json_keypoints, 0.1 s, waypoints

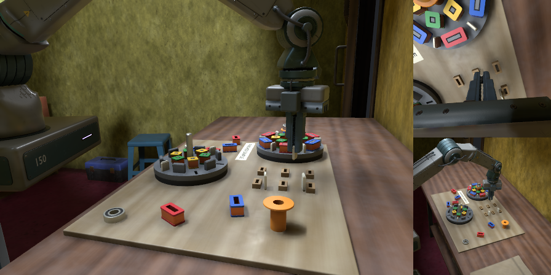R 696 -22 870, 0 0 -100, 87 -49 -1, 4. Camera 579 -613 1042, -10 96 -25, 99 9 -5
{"arm": {"points": [696.6, -22.2, 989.7, 685.9, -15.9, 869.8, 706.4, -27.5, 869.7]}}

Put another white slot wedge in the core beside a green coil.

{"arm": {"points": [687.9, -21.9, 1002.0, 679.2, -15.6, 882.0, 695.5, -27.1, 881.9]}}
